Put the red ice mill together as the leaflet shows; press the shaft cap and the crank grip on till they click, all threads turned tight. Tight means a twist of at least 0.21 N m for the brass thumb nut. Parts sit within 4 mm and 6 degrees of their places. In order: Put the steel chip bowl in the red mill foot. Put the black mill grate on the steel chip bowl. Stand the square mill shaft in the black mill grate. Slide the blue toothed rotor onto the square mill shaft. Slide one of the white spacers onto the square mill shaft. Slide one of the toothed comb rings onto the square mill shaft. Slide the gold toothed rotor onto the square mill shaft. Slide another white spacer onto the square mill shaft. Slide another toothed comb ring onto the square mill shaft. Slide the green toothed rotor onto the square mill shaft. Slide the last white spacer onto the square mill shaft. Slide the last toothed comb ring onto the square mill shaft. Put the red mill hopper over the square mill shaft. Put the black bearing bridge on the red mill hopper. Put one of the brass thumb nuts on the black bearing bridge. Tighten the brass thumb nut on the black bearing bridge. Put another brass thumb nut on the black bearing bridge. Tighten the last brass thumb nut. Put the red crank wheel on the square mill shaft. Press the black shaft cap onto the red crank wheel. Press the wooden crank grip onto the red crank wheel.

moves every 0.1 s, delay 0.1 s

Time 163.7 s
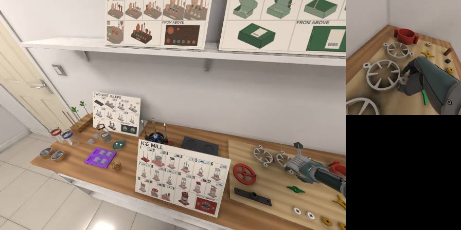C541 R666666326510591540595503469018t515523625i515570626m506544574r490540566l478539560e612572253 E514540

hold
hold
Rt500504500i500496500
Rt500506500i500494500
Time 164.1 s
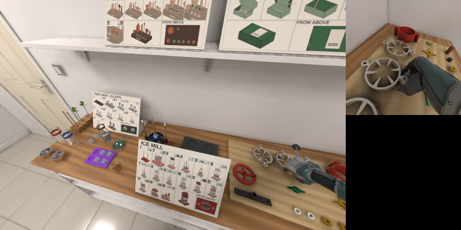C541 R666669326511591540595502468018t515523625i515570626m506544574r490540566l478539560e611574254 E514540

hold
Rt500505500i500494500
R498499499t499505500i500494500
Rt499505500i500494500
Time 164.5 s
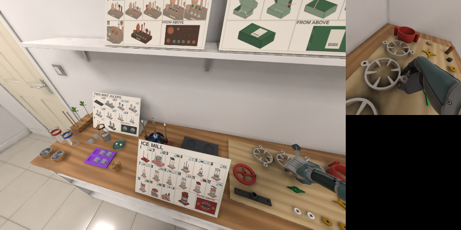C541 R666669326511591540595502468009t516529625i516564626m506544574r490540566l478539560e611574254 E514540

Rt500501500i501493500
Rt500506498i501493498
Rt502517494i503483493m500500498r500500498l501500498
Rt503529488i505474487m500500497r500500497
